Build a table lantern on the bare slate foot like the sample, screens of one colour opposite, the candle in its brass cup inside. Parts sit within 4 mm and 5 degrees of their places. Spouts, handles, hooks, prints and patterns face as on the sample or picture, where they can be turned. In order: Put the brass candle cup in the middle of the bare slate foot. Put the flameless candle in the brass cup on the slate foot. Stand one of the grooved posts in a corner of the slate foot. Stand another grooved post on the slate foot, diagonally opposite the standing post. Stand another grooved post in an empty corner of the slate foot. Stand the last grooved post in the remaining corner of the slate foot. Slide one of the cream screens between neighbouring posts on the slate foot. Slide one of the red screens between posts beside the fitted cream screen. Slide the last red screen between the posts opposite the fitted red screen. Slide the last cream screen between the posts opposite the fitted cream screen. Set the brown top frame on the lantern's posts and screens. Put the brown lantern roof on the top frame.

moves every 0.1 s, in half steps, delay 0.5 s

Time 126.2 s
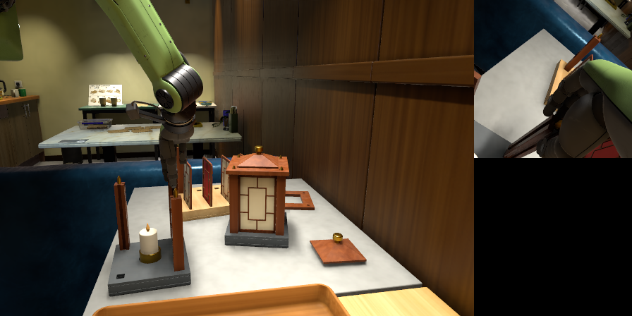C514 R465548424501600500473500596029t515525625i524569626m507568625r490541566e437440392

hold
R500500500
hold
hold
hold
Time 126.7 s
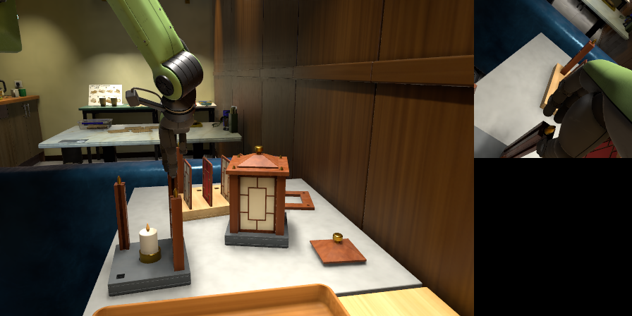C514 R465541424501600500473500596029t515525625i524569626m507568625r490541566e437433392

R501500492t500506500i500493500m500495500
R501500486
R501500488t500506500i500492499m500495500
Rt500505500i500492499m500494500
Rt500505500m500495500
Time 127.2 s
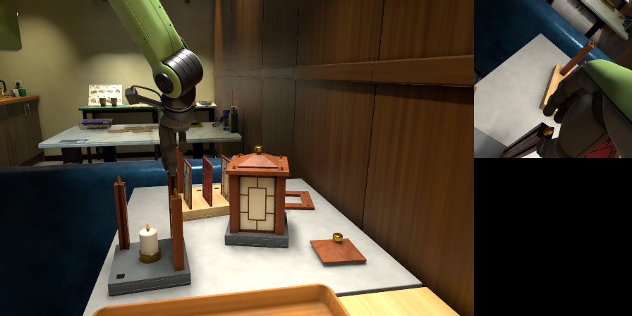C514 R465542424501600500473500596029t515525625i524569626m507568625r490541566e437433392

Rt500505500m500494500
Rt500502499m500499499
R500502500t500506498i499497499m499497499r500500499
R500512500t500508497i499495499m499496498r500500497e502510502
R500526500t500507498e502526502
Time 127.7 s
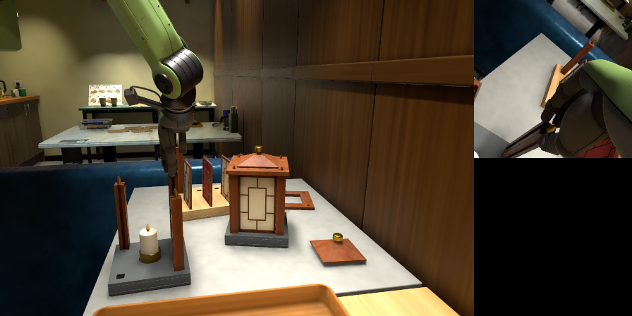C514 R465542421501600500473500596010t515533625i524557625m507560626r490541566e436434392

R500538500t501507498r500500497e500536500
R500544496t501509498r500500497e500538500
R502536494t502510497i499496498m500498500e500526498
Rt502510497r500500497
R508506499500500502500
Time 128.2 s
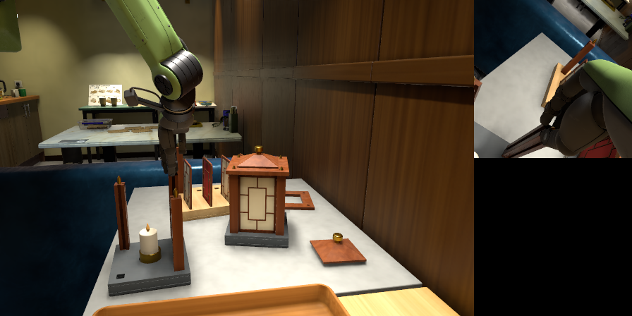C514 R465543422501600501473500596003t514537624i524554625m506554623r490541563e436436392

Ri498494498r500501497
hold
Rr500501498
Rr500501498
hold
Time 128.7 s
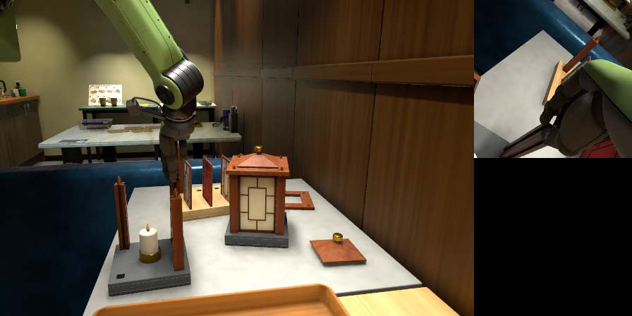C514 R466546423501600501472500596002t515539623i524556625m506555623r490541559e437440393

R498504494r500501499
R498502494
hold
hold
hold
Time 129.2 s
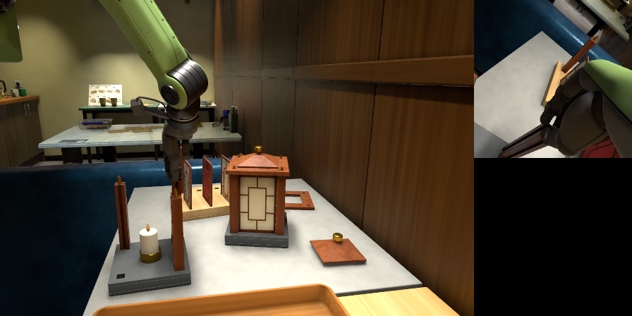C514 R467546423500600501472499596002t515539623i524556625m506554623r490542556e437440393

R500500498
R500496498
R498496500
Rm500496498
hold
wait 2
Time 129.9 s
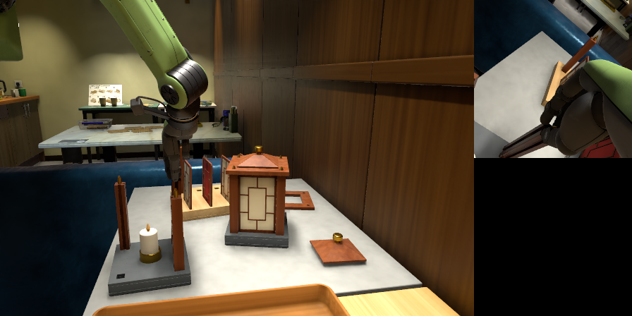C514 R467546423500600501472499596002t515539623i524556626m506555624r490543555e437439393

R494498500502498500500
R488498497502496502500
R488498497502496502500
R490498499502496502500
R494500500502498502500
hold
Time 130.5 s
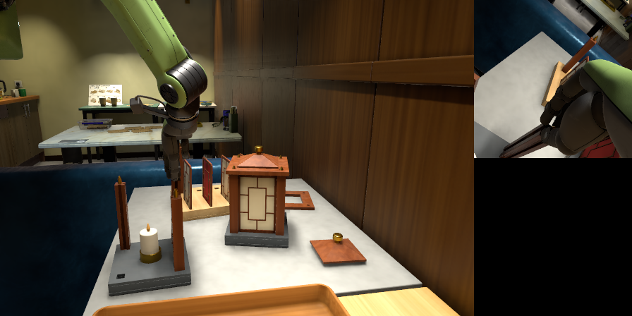C514 R466546423500600501472499596002t516539623i524556625m506555624r490543555e437439392

hold
hold
R500506500e500508500
R500514502e500516500
R500516500e500516500
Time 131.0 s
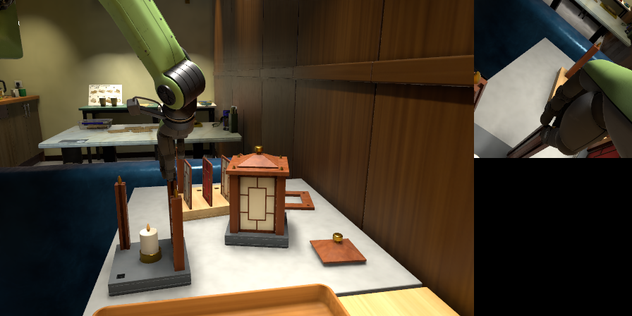C514 R464545422498600503470497595002t516538623i524556625m506555624r490543555e436439392

hold
hold
hold
hold
hold
hold
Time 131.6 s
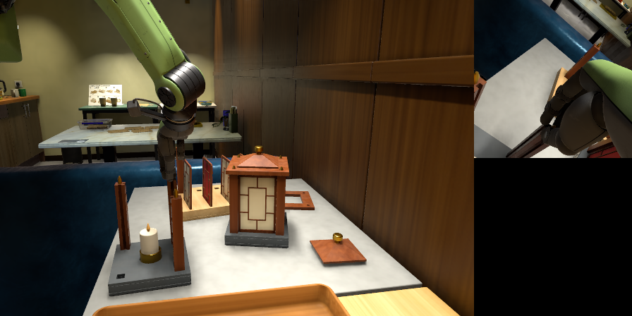C514 R464546423498600503469496595001t516539623i524556625m506555623r490543555e437441392

R496504496e498496496
R496496496e498486496
R496492498e498484498
hold
hold
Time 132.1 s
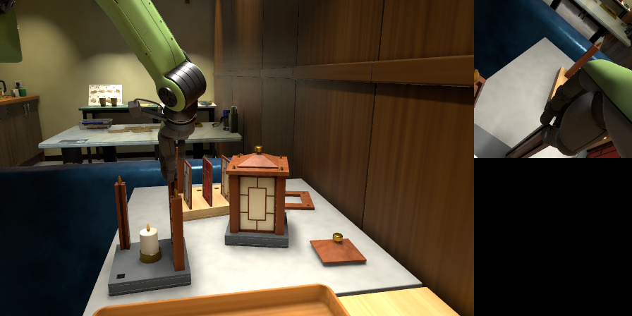C514 R465546423499600503469496595001t516539623i524556625m506555623r490543555e437441392

Rt500506498m500496498
Rt499502500i500501501m500497499
R500498500t499501500m500498499r500500502
R502498500m500497499r500499503
R504498500498502498500
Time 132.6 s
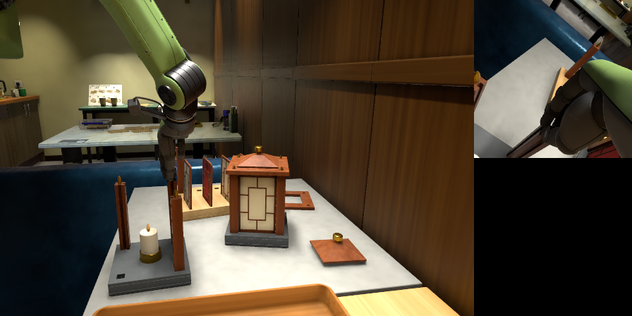C514 R464545422498600503470497595000t516540623i523551624m506556625r490543555e437439392

Rr500499502
R502498502r500499502
hold
hold
Rt499502500r500500501
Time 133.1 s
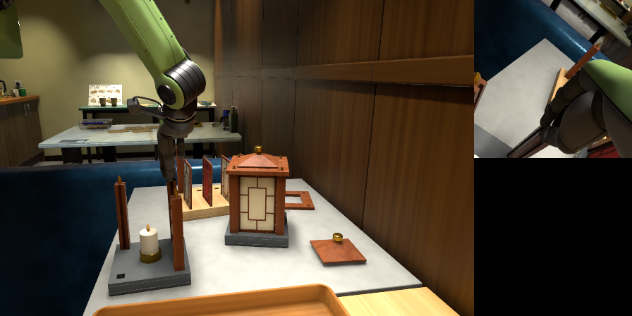C514 R464545422498600503470497595001t516538624i523552625m506556625r490542558e437439392

Rt500501500m500499499
Rt500501500m500499500r500500499
Rt500499500i500501500m500501500r500500499
Rt500497500i500503500m500503500
Rt500496500i500505500m500504500
Rt500494500i500509501m500506500r500500501
Rt499486500i500516501m500513500r500499504
Ri501515500m500512500r500499505
Ri501510500
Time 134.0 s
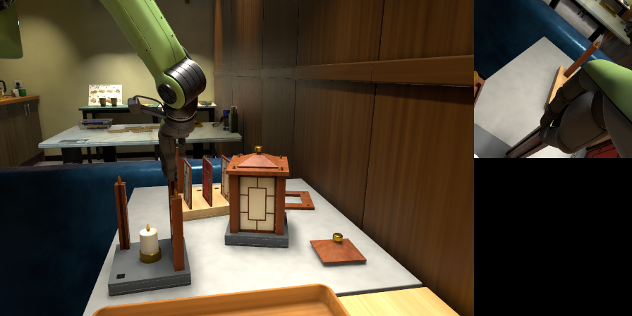C514 R465545422499600502470497595004t516537624i523553625m506557625r490541560e437438392

Rt500496500r500500503
Rm500501500
hold
hold
hold
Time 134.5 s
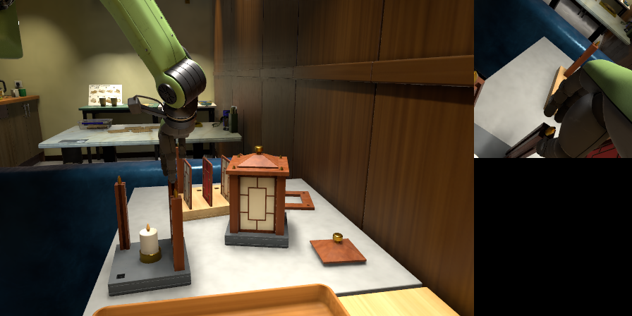C514 R465545422499600502470497595034t515523624i523571625m506572625r490540564e437438392

R500496500
R500484500e500484500
R500468500e500468500
R498454500e500458500
R498448500e500454500
R498452500e500454500
R498466500e500462500
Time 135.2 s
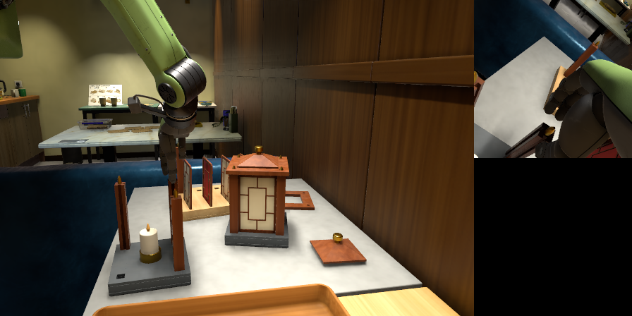C514 R465544422499600502470497595037t515521624i524572626m506573625r490540566e437437392

R498484500e500482500
hold
hold
hold
R500498502
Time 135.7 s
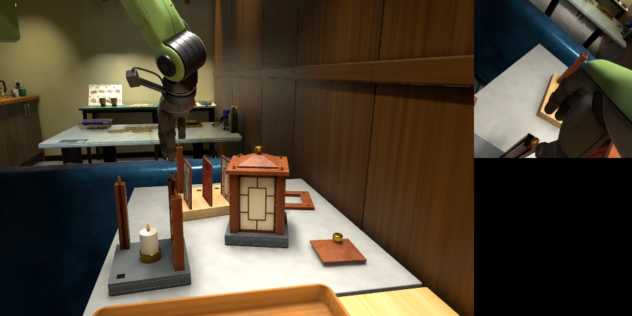C514 R465532422499600502470497595037t515521624i524572626m506573625r490540566e437426392

hold
B500500507
B500500521
B500500538
B500500552
R502498506 B500500562
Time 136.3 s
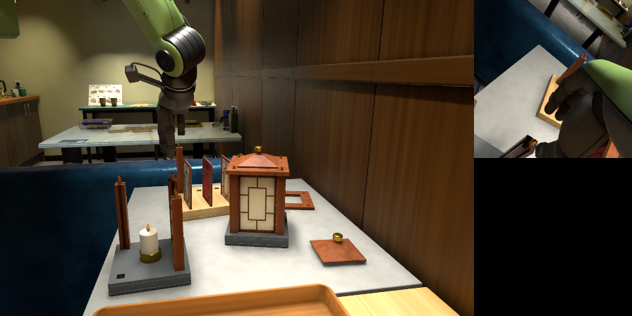C514 R465532422499600502470497595037t515521624i524572626m506573625r490540566e437425392

R500498506 B500500569
B500500572
B500500570
B500500564
B500500555
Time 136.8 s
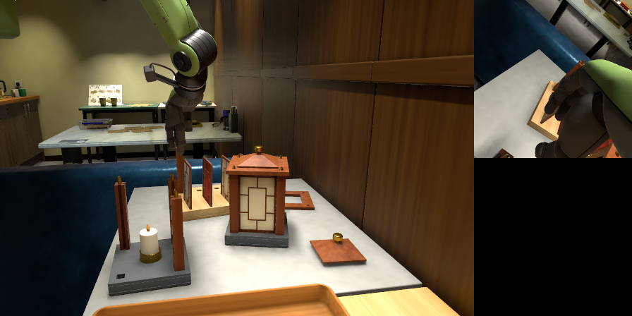C514 R469532439498600502459497591037t515521624i524572626m506573625r490540566e446425409

B500500542
B500500527
R500500496 B500500511
R500500494
hold
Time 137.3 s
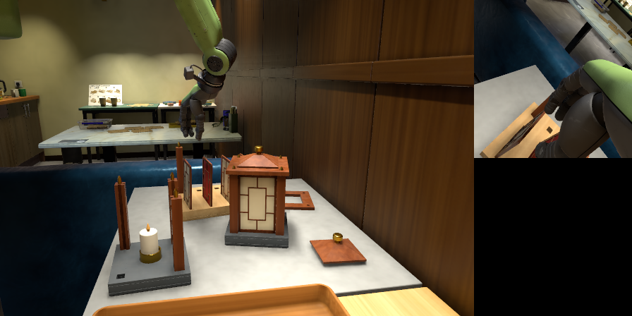C514 R471532476498600502438497578037t515521624i524572626m506573625r490540566e457425439

hold
hold
hold
R493502510500506500500
R487504517502510498500
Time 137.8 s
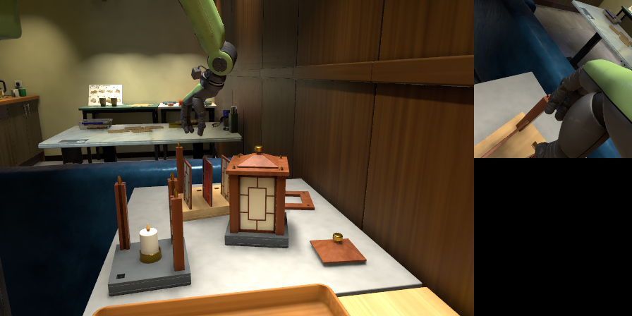C514 R470532485498600501432497574037t515521624i524572626m506573625r490540566e458425445

R480506527504516498500
R476508532504522496500
R471510540502526494500
R467510542502528494500
R469506542503528492500
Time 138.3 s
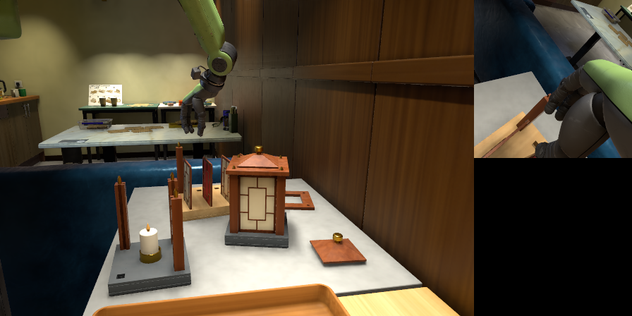C514 R470532486498600502435497576037t515521624i524572626m506573625r490540566e458425444

R471504536503526490500
R472502532501526490500
R474500526501526492500
R479496521503522492500
R483496517502518494500
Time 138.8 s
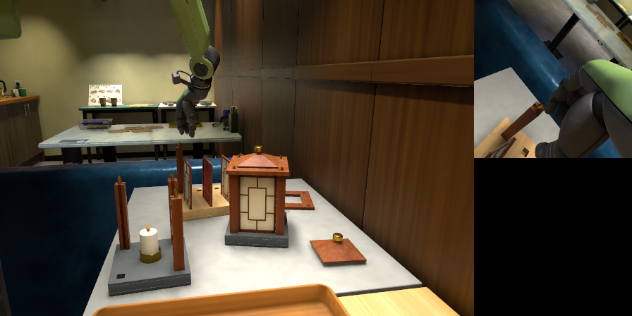C514 R463534495503600504452498588037t515521624i524572626m506573625r490540566e456426439

R487496511502514496500
R491498507500508498500
R496498504500504500500
hold
hold
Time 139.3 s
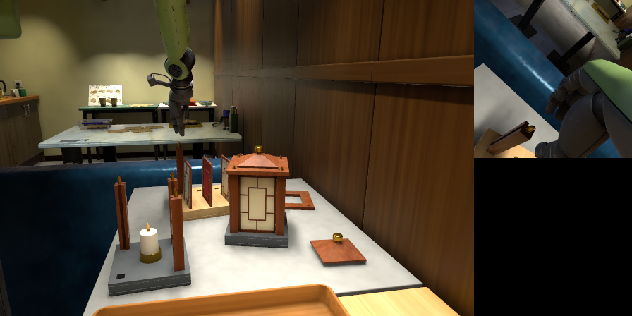C514 R456534503512599503473500596037t515521624i524572626m506573625r490540566e455428436

hold
R498504500
R498516500e500518498
R500534500e498534498
R500548500e498546498
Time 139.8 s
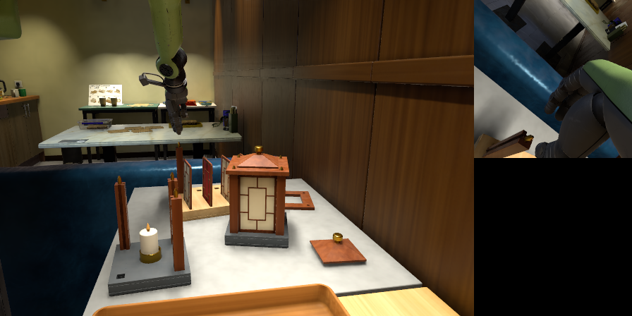C514 R455534504513599503479500598037t515521624i524572626m506573625r490540566e455428435

R500556502e498550496
R500554502e498548496
R500548504e500544500
R500536504e502538504
R500518504e502518504
hold
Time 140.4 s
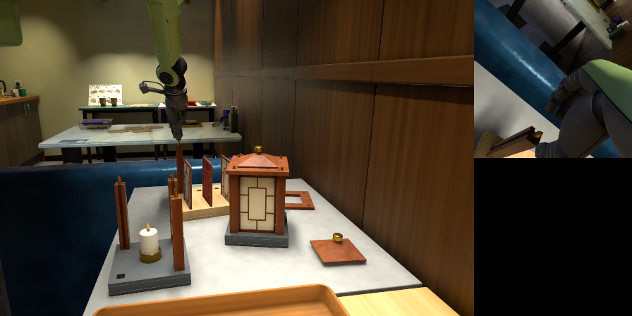C514 R455542504513599503479500598037t515521624i524572626m506573625r490540566e455438434

hold
hold
hold
Rt500505500i500495500m500496500
Rt500506500m500495500
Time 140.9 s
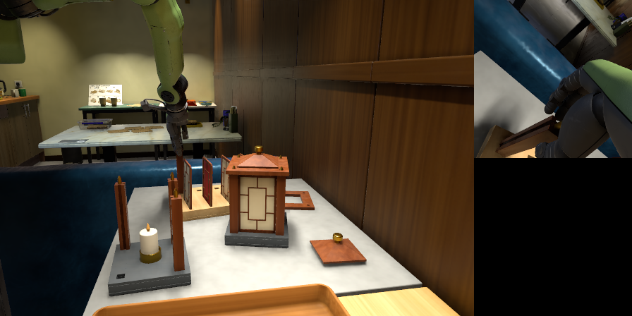C514 R455551504513599503479500598037t515521624i524572626m506573625r490540566e455445435

Ri500494500m500495500
Rt500505500i500494500m500495500
Rt500504500i500494500m500495500
Rt500504500i500494500m500495500
Rt500504500i500494500m500495500
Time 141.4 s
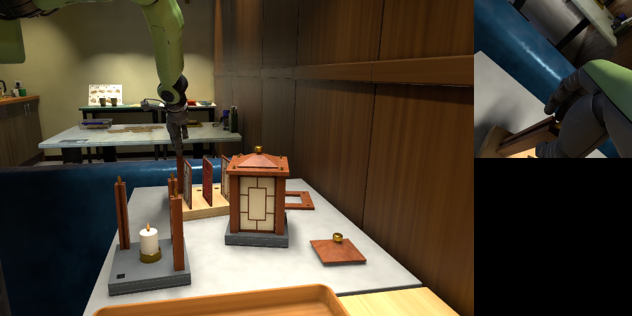C514 R455550504513599503479500598030t515524625i524569626m506570625r490540566e455445435

Rt500500499i500499500m500495500
Rt500504499i499497499m500498499
Rt501513496i499494497m500496497r500500498
Rt502522493i498490496m499493496r500500497
Rt502523492i498489496m499491496
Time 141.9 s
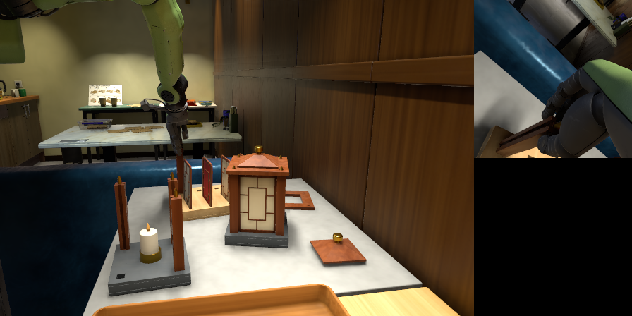C514 R455550504513599503479500598018t515529625i524561626m506562626r490540566e455445435

Rr500500497
Rt503521493r500500497
hold
Rr500500497
hold
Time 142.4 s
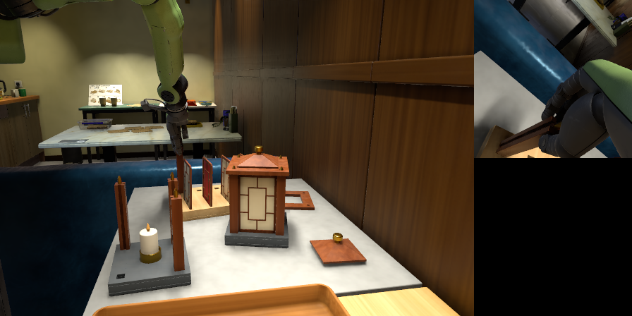C514 R455550504513599503479500598015t515531624i523560625m506561625r490540563e455445435

hold
R500490502r500501498e500490500
R500472502e500474500
R500456500e500460500
R498448498r500501499e500452502
R498446498e500452502
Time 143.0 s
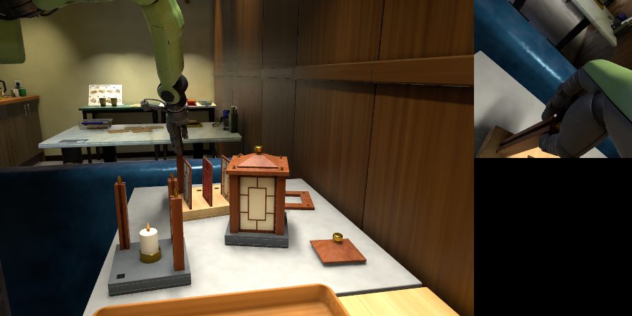C514 R455550504513599503479500598015t515531624i523560625m506561625r490540559e455445435

R498450498e500456500
R500464496t502521493r500501499e498464496
R500482496
hold
hold
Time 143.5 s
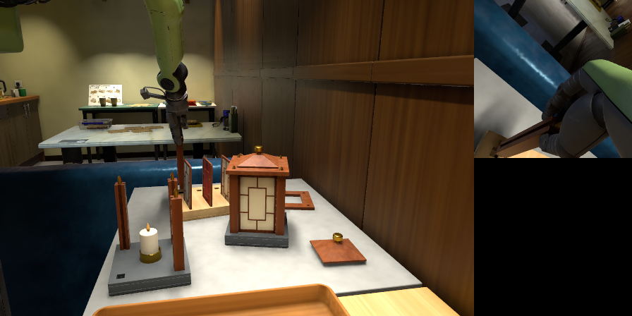C514 R455540504513599503479500598015t515531624i523560625m506561625r490542557e455434435

hold
hold
R497488514502502496500
R496476528503506492500
R495464542505510486500
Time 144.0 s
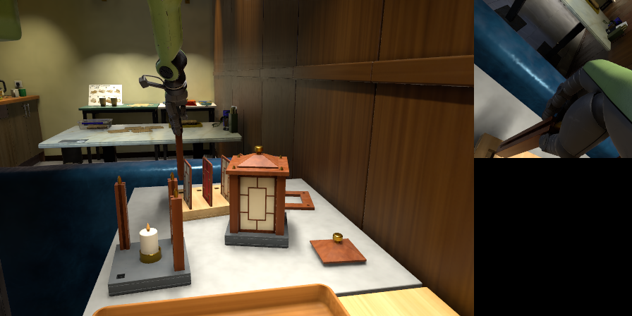C514 R455535504513599503479500598015t515531624i523560625m506561625r490543556e455430435

R495454548505512484500
R495446548507518482500
R499440542509522479500
R502440532509524479500
R505442520509526481500
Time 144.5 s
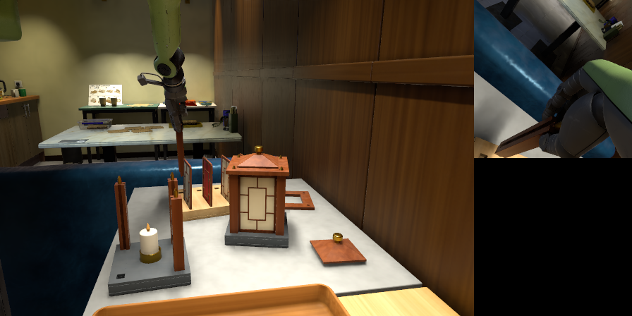C514 R455531509519598504483499598015t515531624i523560625m506561625r490543556e455428436

R507446511509528481500
R510448503509528481500
R512452495509528483500
R513456491509528485500
R513464489507524488500
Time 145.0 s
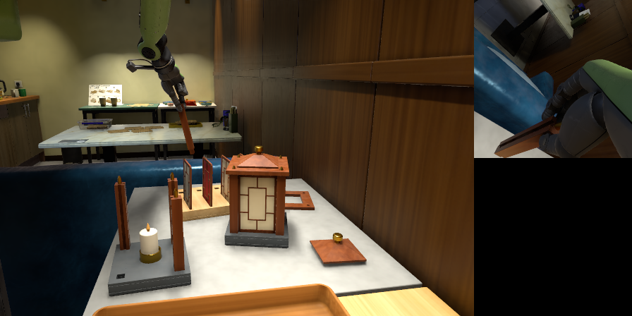C514 R456516519537593506502493600015t515531624i523560625m506561625r490543556e456424438

R511472489505520490500
R509480491505514492500
R504488494502510496500
R502494494502506498500
hold
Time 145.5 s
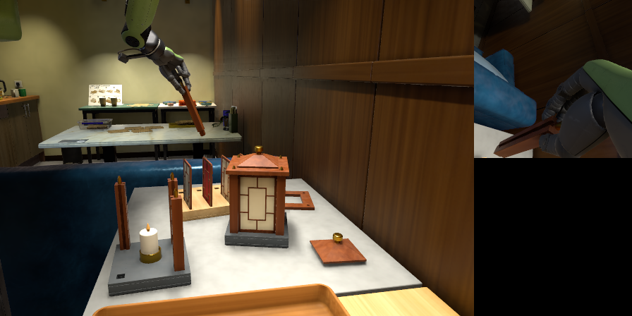C514 R459503517550586502525483595015t515531624i523560625m506561625r490543556e455425436

hold
hold
hold
hold
hold
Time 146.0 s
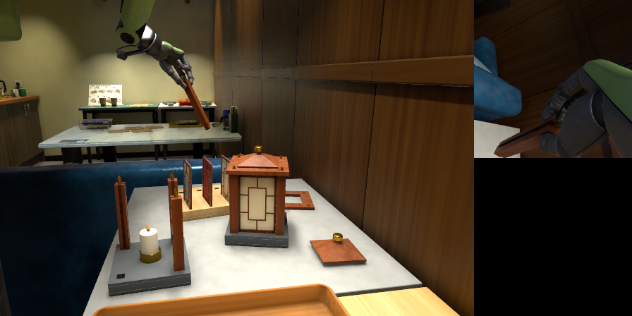C514 R461500516553585500532480592015t515531624i523560625m506561625r490543556e455427434

R500500502
hold
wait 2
B500500497
B500500490
B500500478
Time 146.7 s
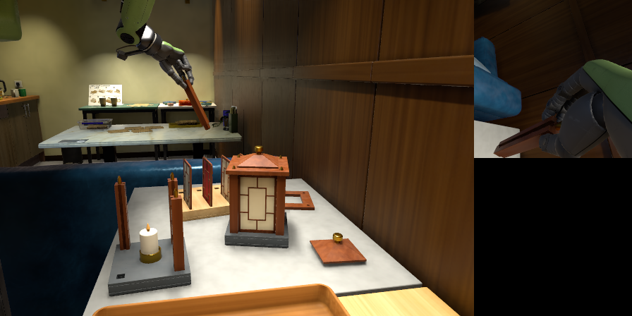C514 R461500516553585500532480593015t515531624i523560625m506561625r490543556e455427434

B500500466
R498500498 B500500455
B500500446
B500500437
R500498498 B500500431
B500500426
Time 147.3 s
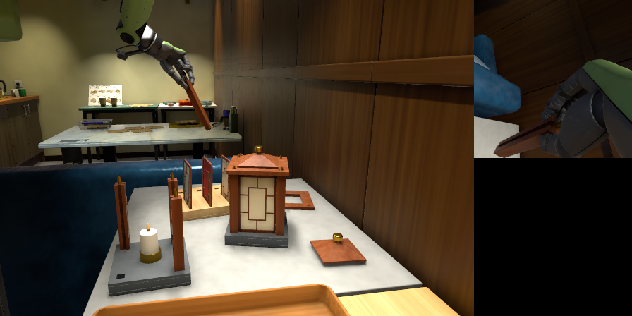C514 R463500511553585498536480591015t515531624i523560625m506561625r490543556e453426427

R498500500 B500500423
R498500500 B500500420
B500500420
B500500421
B500500425
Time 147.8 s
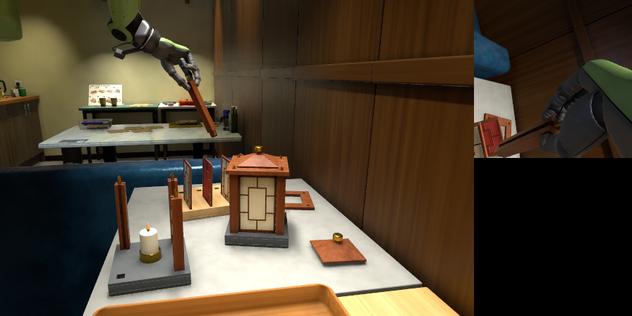C514 R469500479552584486555480581015t515531624i523560625m506561625r490543556e440428398

B500500431
B500500438
B500500445
R500498502 B500500454
B500500465
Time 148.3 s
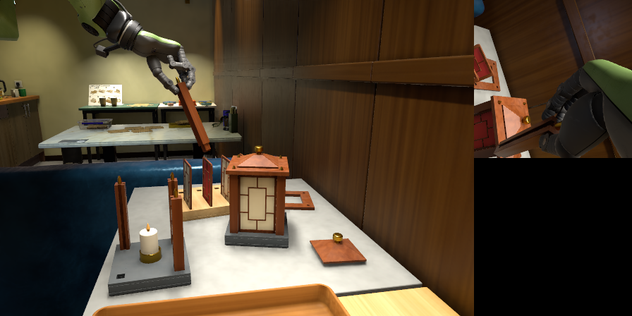C514 R467501438545585472576480561015t515531624i523560625m506561625r490543556e415428369

B500500477
R502500502 B500500488
R502500504
hold
hold
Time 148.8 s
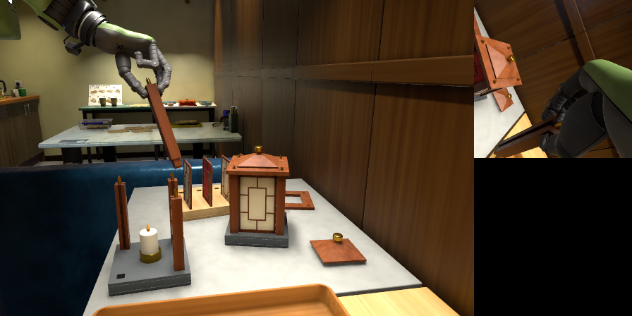C514 R458500410539584463587480544015t515531624i523560625m506561625r490543556e395428354

hold
hold
R498494496500506498500
R499488490500512494500
R499482484499516492500
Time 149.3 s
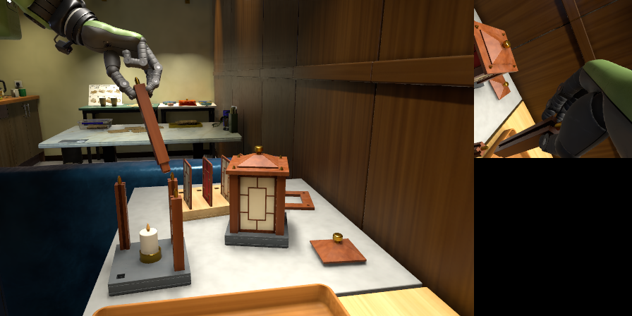C514 R456500406537585462589480542015t515531624i523560625m506561625r490543556e394427353

R498480476501522490500
R496486470505526490500
R494502468508528495500e482526493
R480532469510524503500e486520495
R468562476513518513500e490516497
